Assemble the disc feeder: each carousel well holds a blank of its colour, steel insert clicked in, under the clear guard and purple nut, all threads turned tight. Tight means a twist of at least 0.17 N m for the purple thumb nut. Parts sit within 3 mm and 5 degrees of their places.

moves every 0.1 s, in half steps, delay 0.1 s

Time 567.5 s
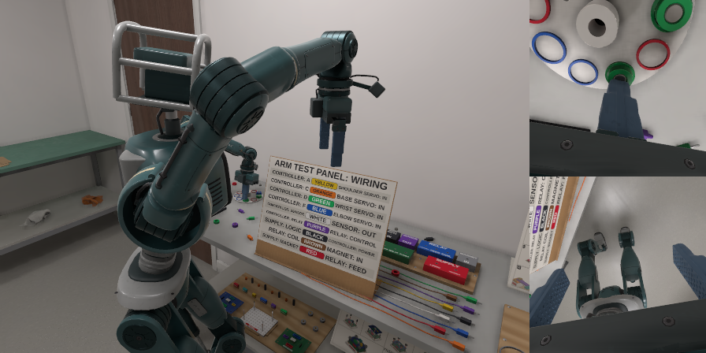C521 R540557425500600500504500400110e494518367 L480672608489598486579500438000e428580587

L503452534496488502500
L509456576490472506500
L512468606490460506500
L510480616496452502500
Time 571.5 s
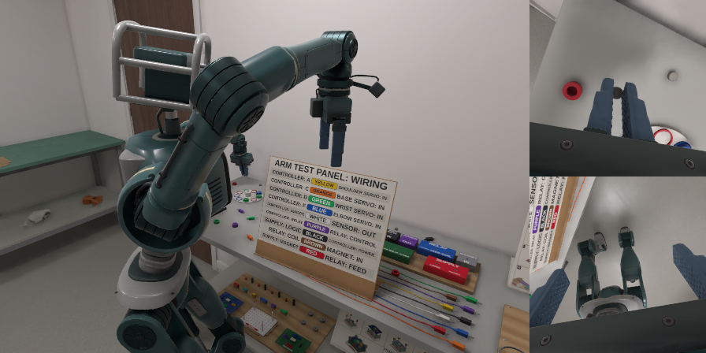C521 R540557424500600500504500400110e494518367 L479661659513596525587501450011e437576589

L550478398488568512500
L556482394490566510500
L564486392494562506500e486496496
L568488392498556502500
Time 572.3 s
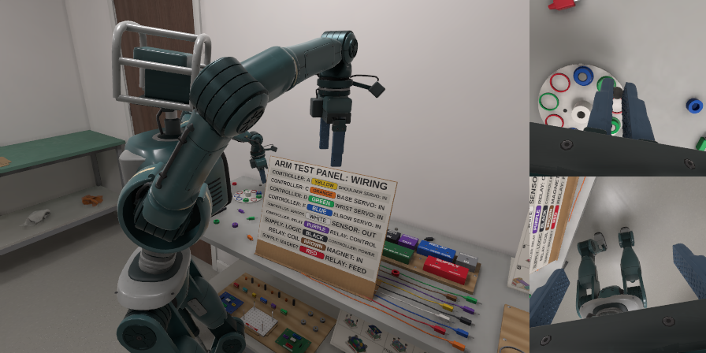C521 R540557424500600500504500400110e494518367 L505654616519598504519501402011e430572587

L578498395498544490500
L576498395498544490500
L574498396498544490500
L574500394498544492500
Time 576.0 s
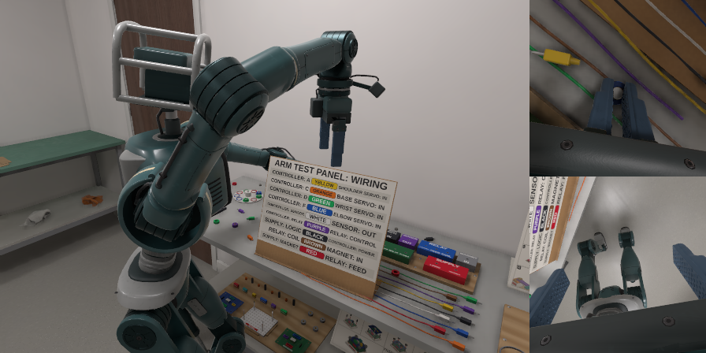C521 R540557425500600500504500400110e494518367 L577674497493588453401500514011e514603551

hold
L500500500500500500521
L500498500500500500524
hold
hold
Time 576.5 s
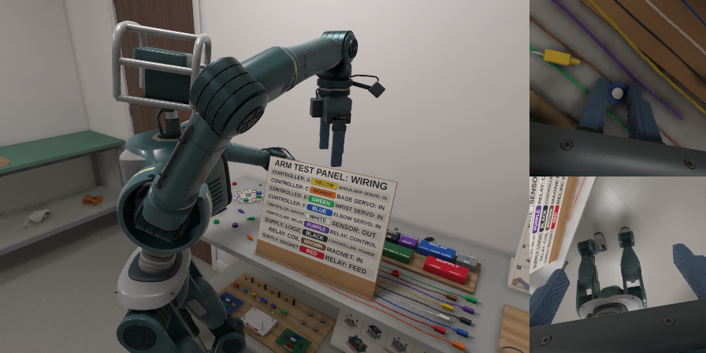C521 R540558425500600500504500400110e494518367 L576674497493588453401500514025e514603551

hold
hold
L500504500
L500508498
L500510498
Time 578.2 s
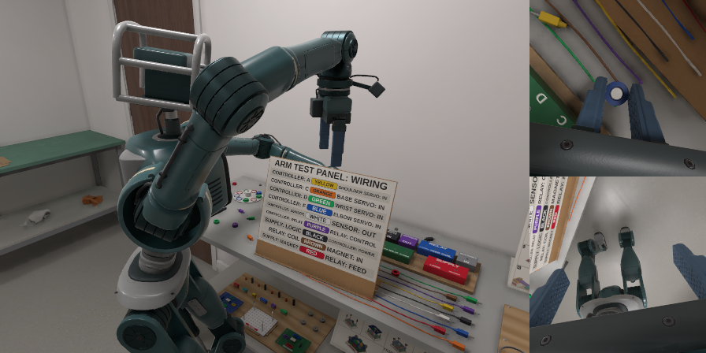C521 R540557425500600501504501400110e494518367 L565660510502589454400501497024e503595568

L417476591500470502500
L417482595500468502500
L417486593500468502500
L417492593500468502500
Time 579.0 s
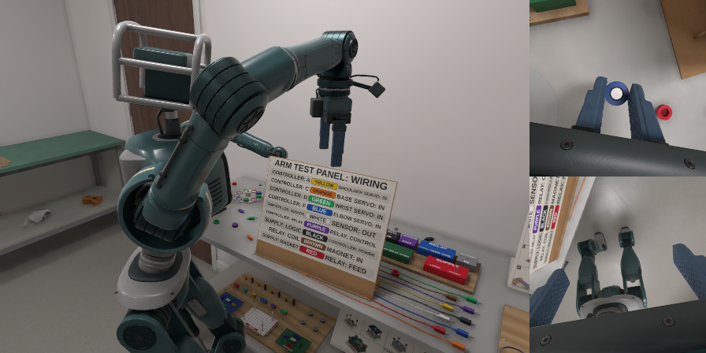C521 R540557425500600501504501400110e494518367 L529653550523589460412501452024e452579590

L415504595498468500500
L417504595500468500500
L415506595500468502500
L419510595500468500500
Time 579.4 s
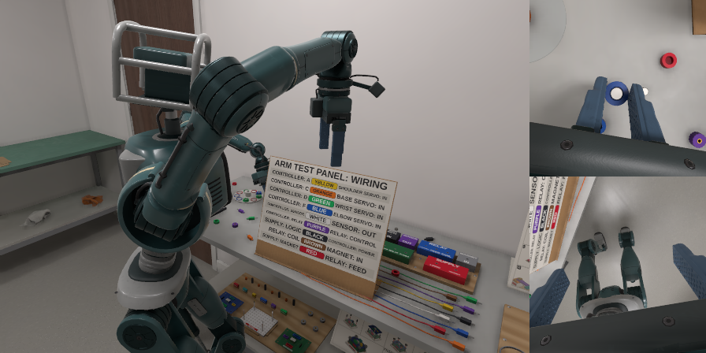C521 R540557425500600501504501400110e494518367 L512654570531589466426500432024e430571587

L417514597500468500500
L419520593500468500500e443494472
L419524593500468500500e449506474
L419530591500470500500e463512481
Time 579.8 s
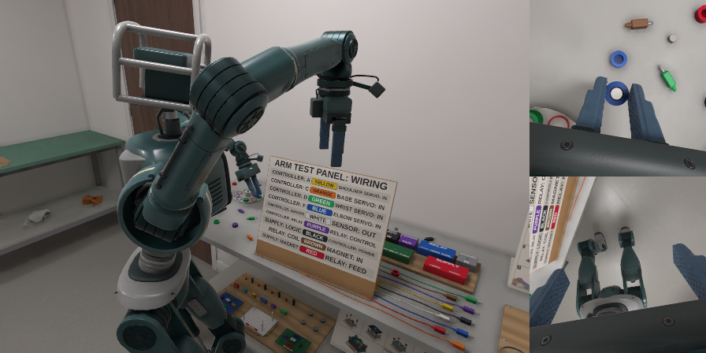C521 R540558424500600501504501400110e494518367 L494657590539588474444500417024e416567581

L419536591500470500500e470518485
L427542584500472500500e480528491
L437542574500476500500e488530496
L456536551500484500500e496528500
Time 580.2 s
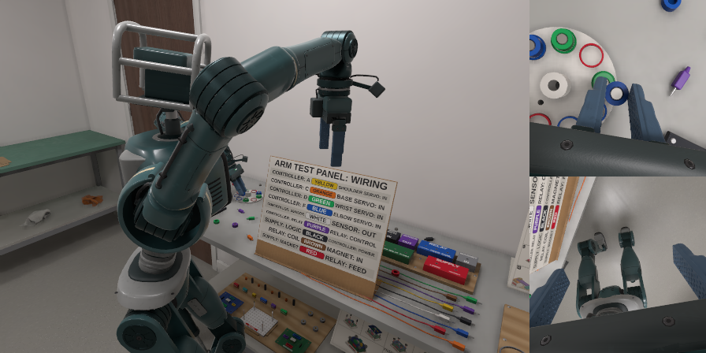C521 R540557425500600501504501400110e494518367 L478665608544588482463500407024e409571578

L473528529502490502500e500522502
L490516514502496502500e502512502
Le504500502
hold
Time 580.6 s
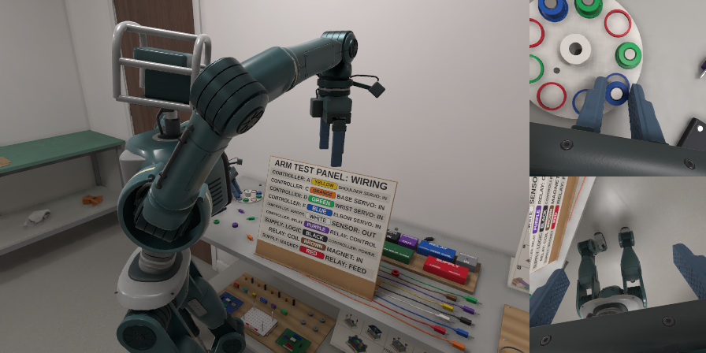C521 R540557424500600501504501400110e494518367 L473670614545588486469500405024e409576577

hold
hold
hold
L506502496
L512502496
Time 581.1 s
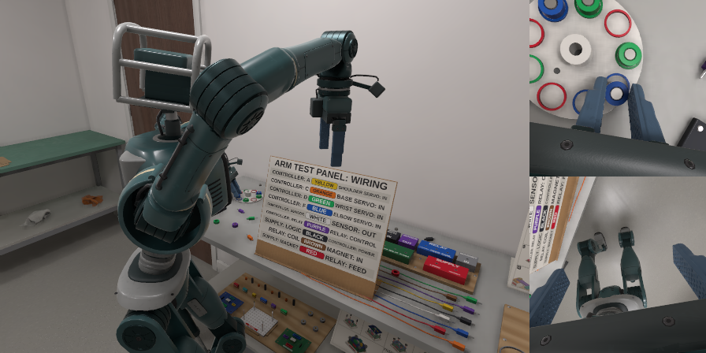C521 R540557425500600500504500400110e494518368 L473670614544588486469500405024e409576578

L510506496
L504508500
L500510500
L500508500
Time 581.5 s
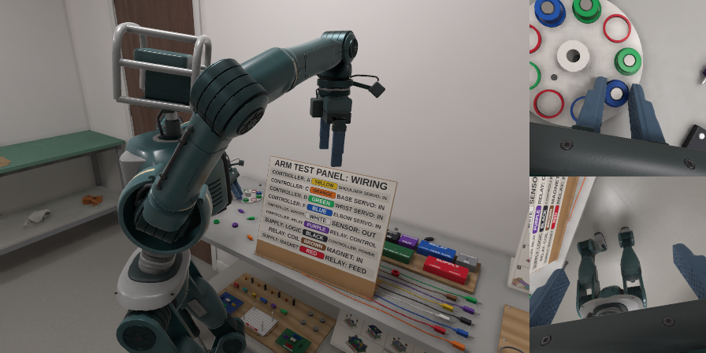C521 R540557425500600500504500400110e494518368 L474671614544588486469500405024e410576578

L500508500
L500506500
L500504500
hold
hold
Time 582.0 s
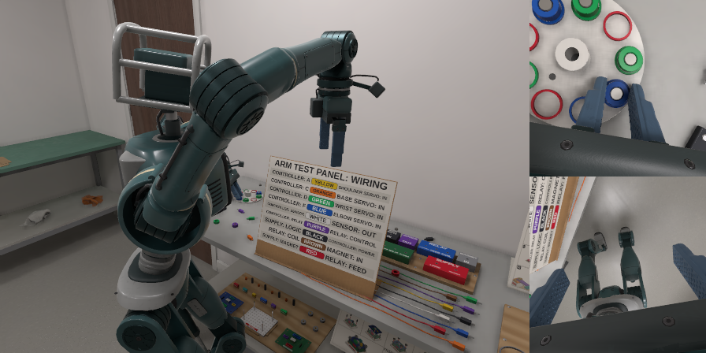C521 R540557424500600501504501400110e494518368 L474673614545588486469500405024e411577579

L500502500500500500510
L500502500500500500509
hold
L500498500
L500490500
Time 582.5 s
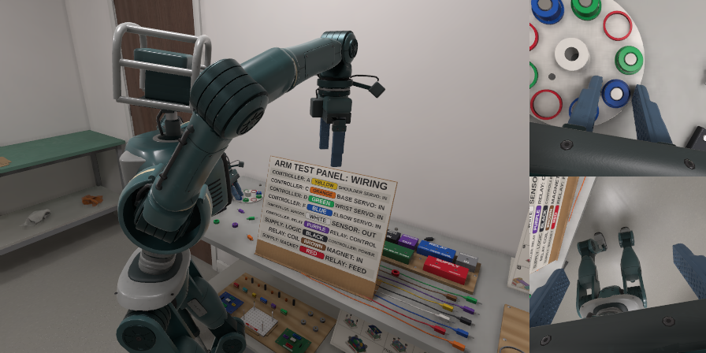C521 R540558425500600500504500400110e494519368 L474673614545588485469500405033e411577579

L500486500
L504486498
L506492498
L504496498
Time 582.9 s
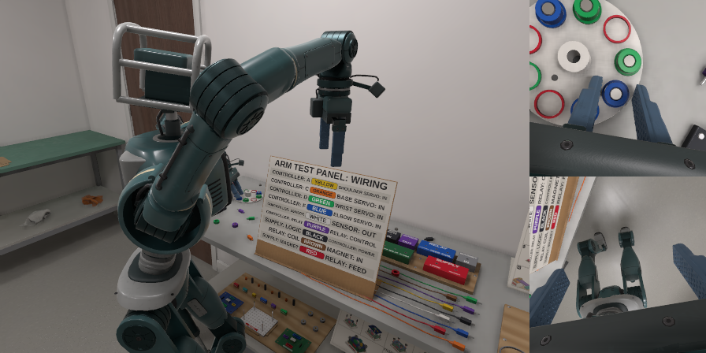C521 R540557425500600500504500400110e494518368 L475671613545588486469500405033e410576578

hold
hold
L500500500500500500467
hold
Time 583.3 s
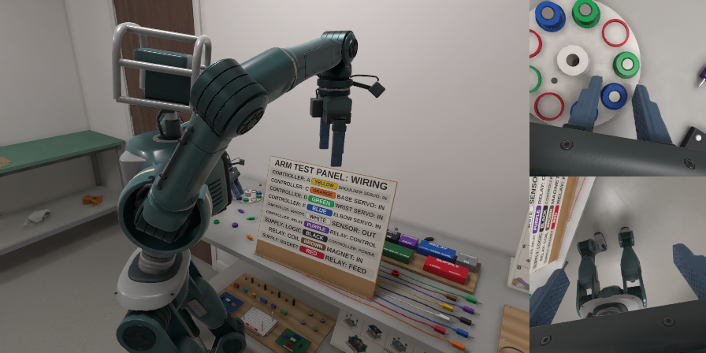C521 R540557425500600500504500400110e494518368 L475670613544588486469500405033e410575578

hold
hold
hold
hold
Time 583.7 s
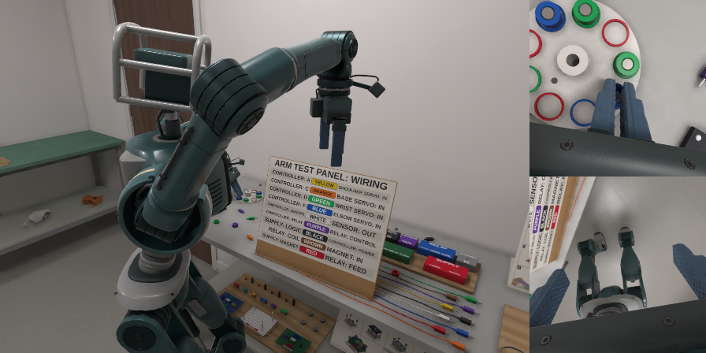C521 R540557425500600500504500400110e494518368 L475670613544588486469500405003e410575578

L500502500
L500506500
L500512502
L500522502
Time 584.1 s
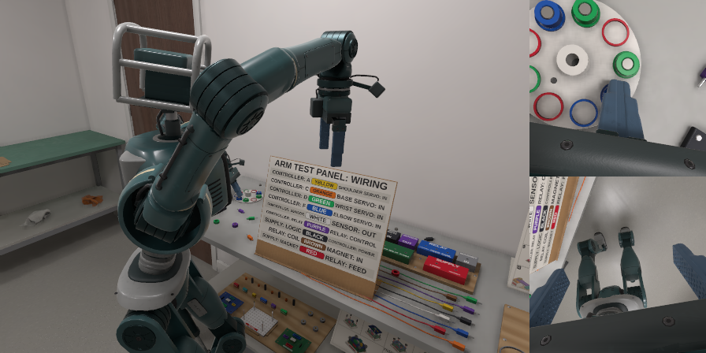C521 R540557425500600500504500400110e494518368 L475671613544588486469500405000e411576579

L498526500
L498516500
L498504500
L498502500
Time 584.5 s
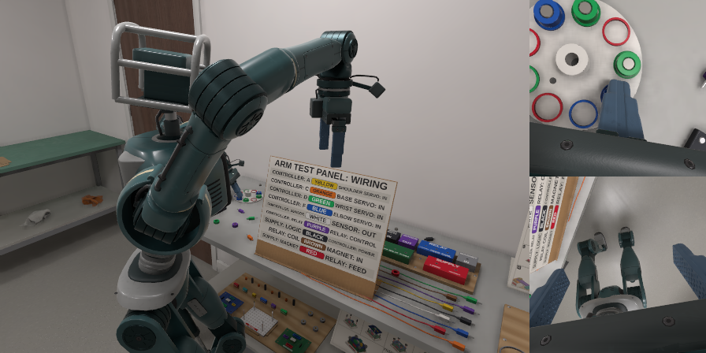C521 R540558424500600501504501400110e494518367 L475671613545588486469501405000e411577579

hold
hold
hold
L500498500
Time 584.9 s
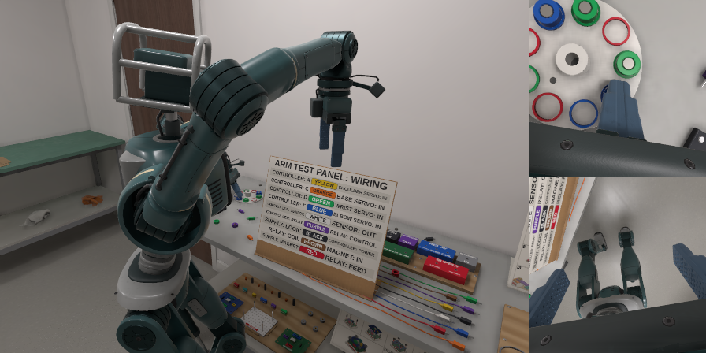C521 R540558424500600501504501400110e494519368 L475671613545588486469500405000e411576579

L500490500500500500527
L500470502500502502500
L504456510502508504500
L519458533507530516500
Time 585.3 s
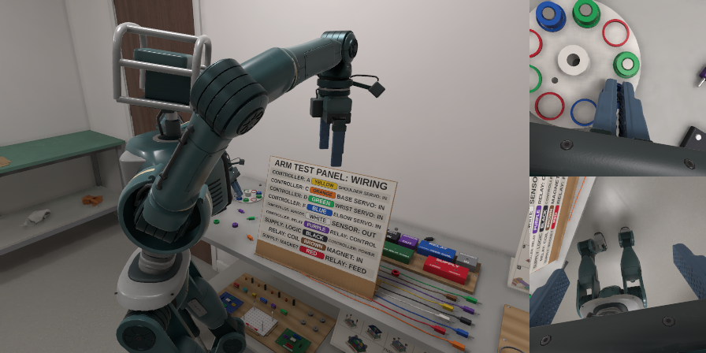C521 R540557425500600500504500400110e494519368 L475668614544588485468500405009e410574578

L534468557515554527500
L543484574521568533500
L543494580525572531500
L543498582527574527500
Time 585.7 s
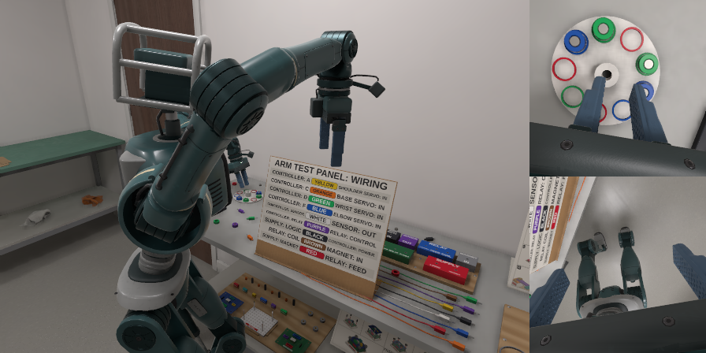C521 R540557425500600500504500400110e494518368 L481662624524596483439501421027e424572585

L541502585529576521500
L543506588532576515500
L543510588534574511500
L543516584532570507500
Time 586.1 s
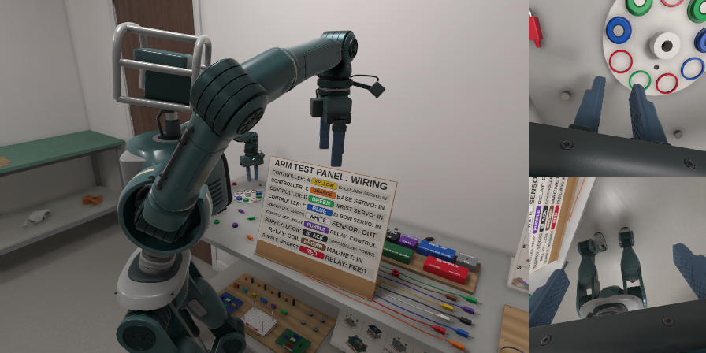C521 R540557425500600500504500400110e494518368 L490662642502600496406500465027e445578590

L539520575528564503500
L528524555522546501500e554520498
L517524535514528498500
L507514518508514498500
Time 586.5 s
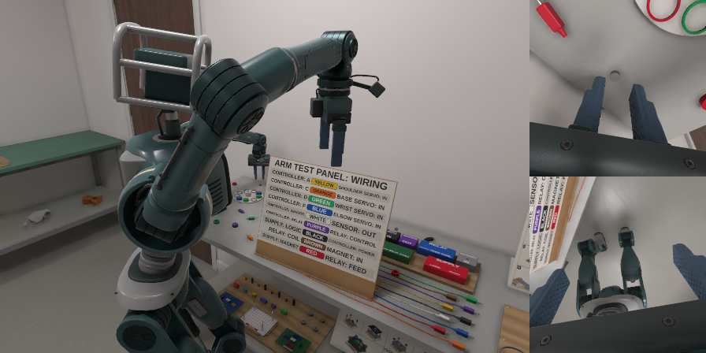C521 R540557425500600500504500400110e494518367 L498666656501599514400499508027e459584590

hold
hold
hold
L498516502
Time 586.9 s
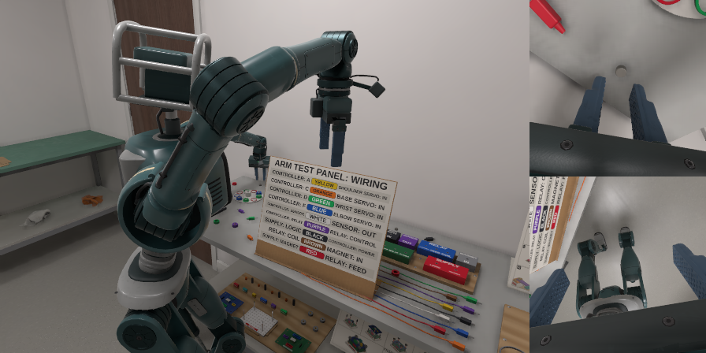C521 R540557425500600500504500400110e494518367 L499668659502598517401500514027e462585589

L498534506
L498538504
L500528502
L500516500
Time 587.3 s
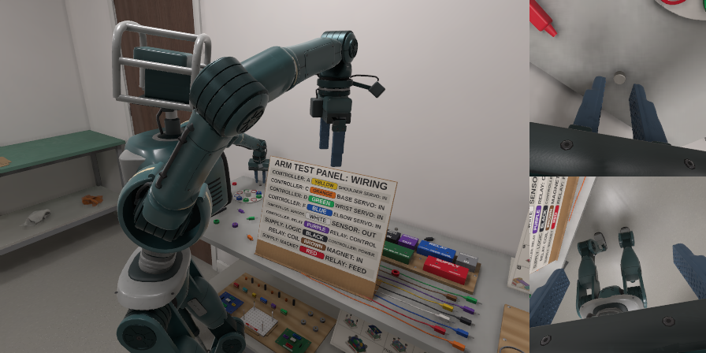C521 R540557425500600500504500400110e494518367 L498673659502598517401500514027e465589588

L500508500500500500473
L500504500
hold
hold
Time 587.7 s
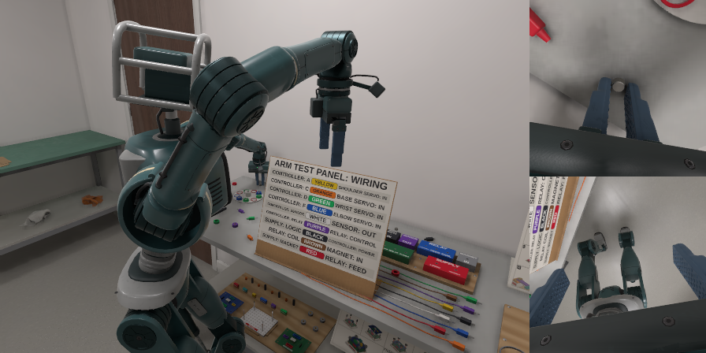C521 R540557425500600500504500400110e494518367 L498675659502598517401500514013e467591588

L500496500
L500478500
L492458500502498500500
L468446497506490498500
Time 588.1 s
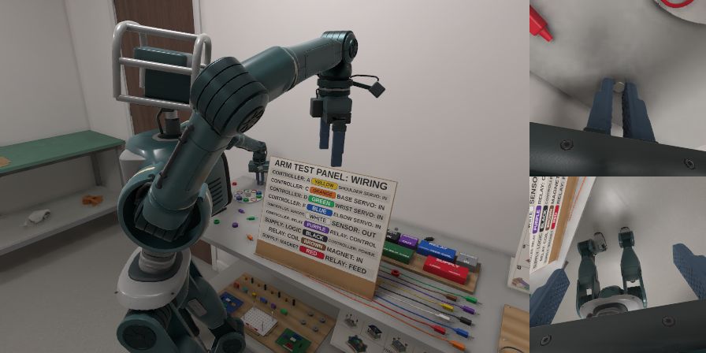C521 R540558425500600500504500400110e494518367 L498674659502598518401500514011e466590588

L444440492510484498500
L418452497506478498500
L396476508500470500500
L387504516494468500500e456490496
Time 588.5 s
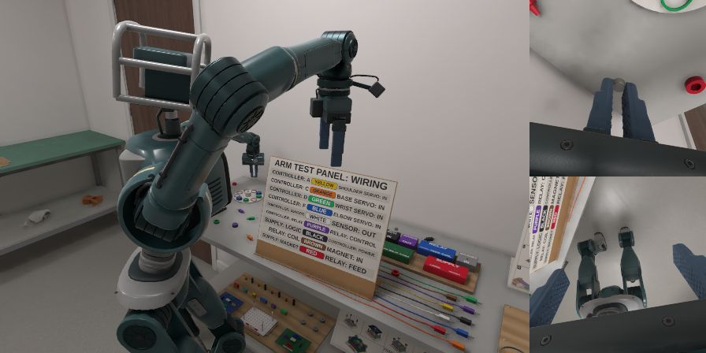C521 R540557424500600500504500400110e494518367 L487662659501597523400500503011e447579590

L395520518492470500500e480502499
L419526515492476500500e500508502
L454526508494486500500
L480522503
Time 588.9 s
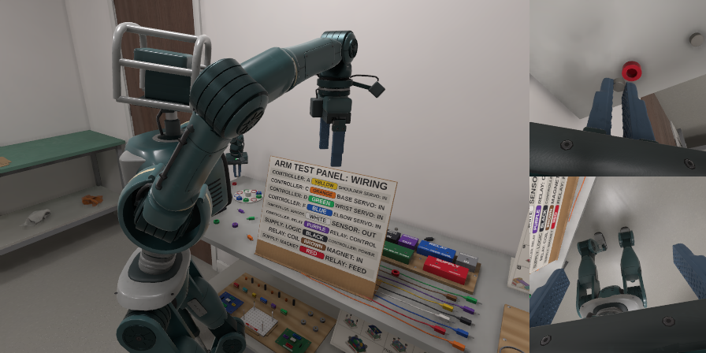C521 R540557425500600501504501400110e494518368 L466665662497598518402500482011e441578590

L494510502500498500500
hold
hold
L498512502
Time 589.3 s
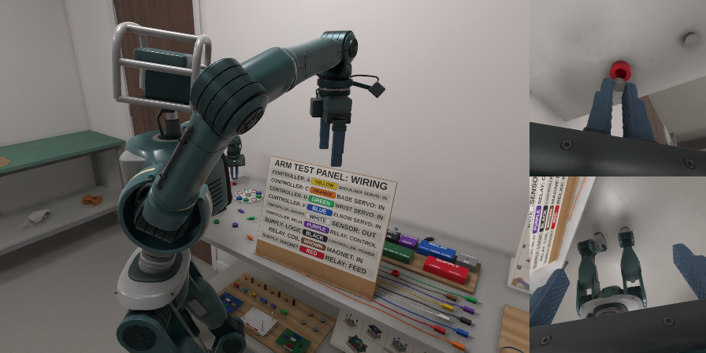C521 R540557425500600500504500400110e494518368 L463667663497598517402500479011e443579590

L496524504
L498526504
L500518502
L500512500
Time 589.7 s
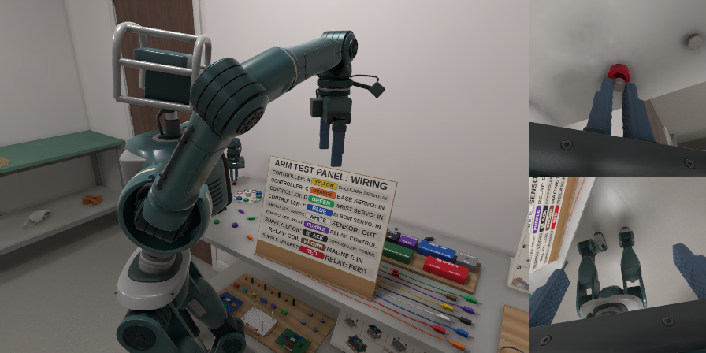C521 R540557425500600500504500400110e494518367 L463671663497598517402500479011e447581590

L500510502
L500508500
L502508500
hold
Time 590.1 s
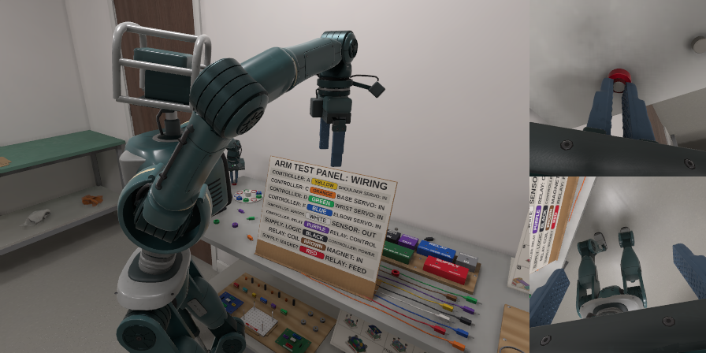C521 R540557425500600501504501400110e494518367 L463673663496598517402500479011e449582590

hold
hold
L500502498500500500520
L500498500500500500524
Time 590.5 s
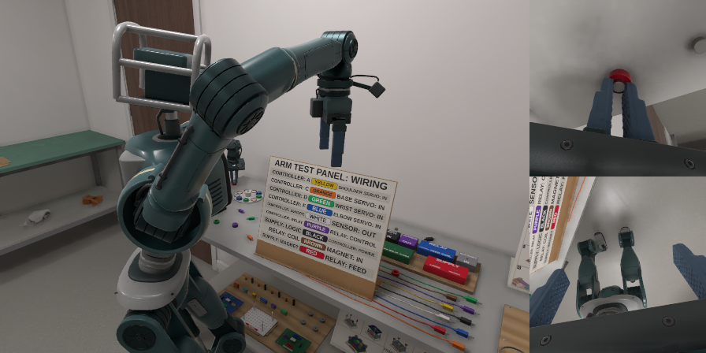C521 R540558424500600501504501400110e494518368 L463673663496598517402500479011e450583590

hold
L500498500
hold
L500500500
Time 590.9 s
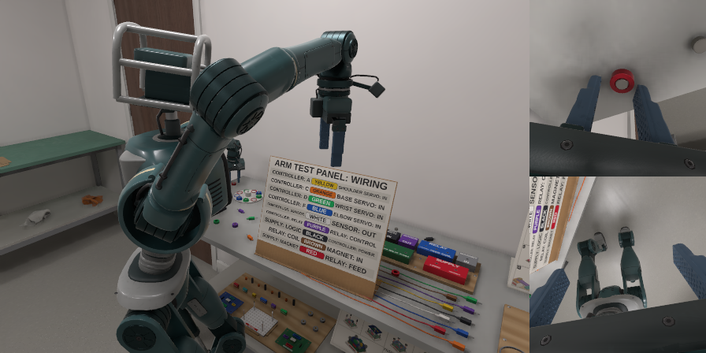C521 R540557425500600500504500400110e494518368 L463673663496598517402500479035e449582590

L500506500
L500510498
L500508498
L500506498500500500465
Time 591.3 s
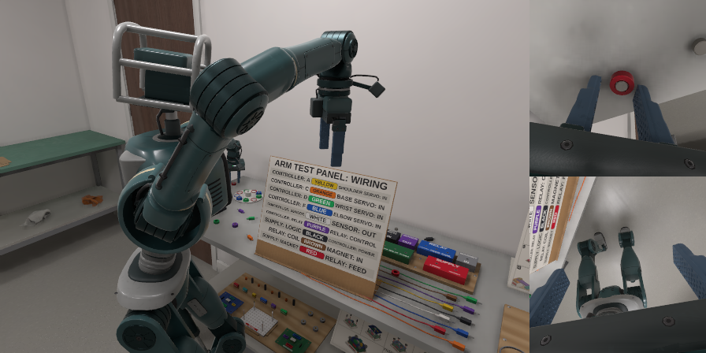C521 R540557425500600500504500400110e494518368 L463674663497598517402500479035e450583590

L500502500
hold
hold
hold
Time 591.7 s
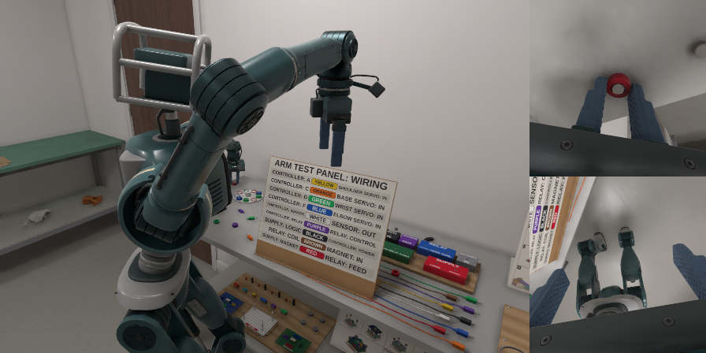C521 R540557425500600500504500400110e494518368 L463675663496598517402500479024e450583590

hold
L500498500
L500480500
L500462494498498500500e468472501
Re500496498 L505448472498490500500e446452496
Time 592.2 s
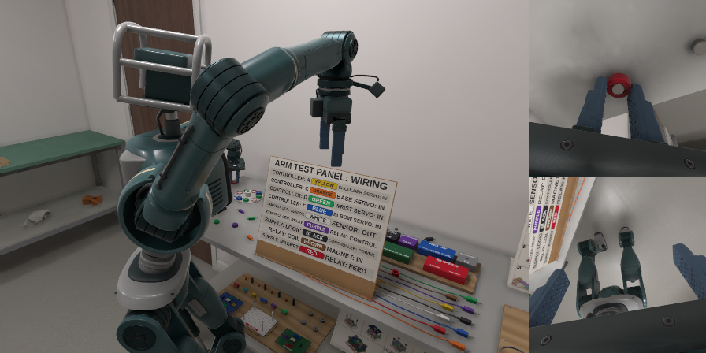C521 R540557425500600500504500400110e494518368 L463672663496598517402500479023e449582590

L514442450500484500500e434438492
L524450429502476500500
L531474405500468500500
L534506397498466500500
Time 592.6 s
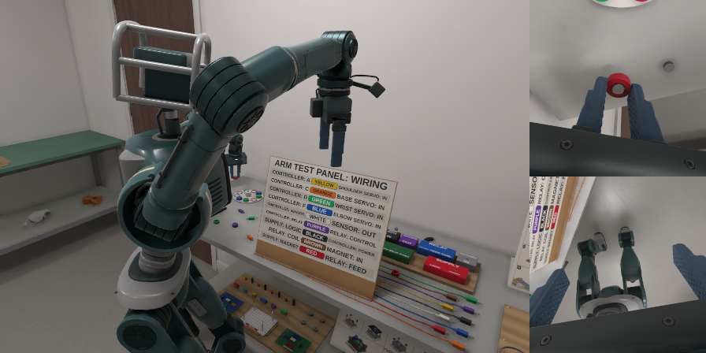C521 R540557424500600500504500400110e494518367 L467662651494598517406500466023e436570588

L531532405498468500500
L520544433498478500500
L511542464498488500500
L505528484
